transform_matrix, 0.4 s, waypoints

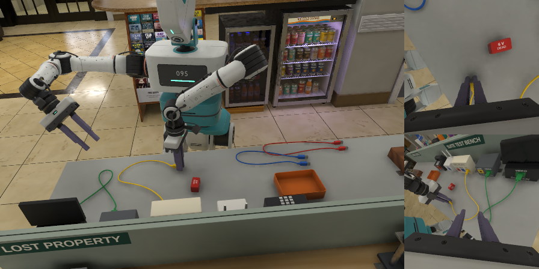R 459 -270 169, 9 66 -75, 51 -67 -54, 39. L 373 25 17, 0 0 -100, 100 -4 0, 11. Base. Camera 1158 304 762, -79 -18 -59, -19 98 -5
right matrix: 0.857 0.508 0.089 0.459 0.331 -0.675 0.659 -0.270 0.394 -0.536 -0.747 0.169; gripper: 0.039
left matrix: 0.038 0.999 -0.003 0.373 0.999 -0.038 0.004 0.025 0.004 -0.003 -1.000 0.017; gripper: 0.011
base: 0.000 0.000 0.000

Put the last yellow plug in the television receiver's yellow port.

right matrix: 0.857 0.508 0.089 0.460 0.332 -0.675 0.659 -0.264 0.395 -0.536 -0.747 0.169
left matrix: 0.139 0.980 0.144 0.399 0.990 -0.133 -0.051 0.017 -0.031 0.149 -0.988 0.060; gripper: 0.000
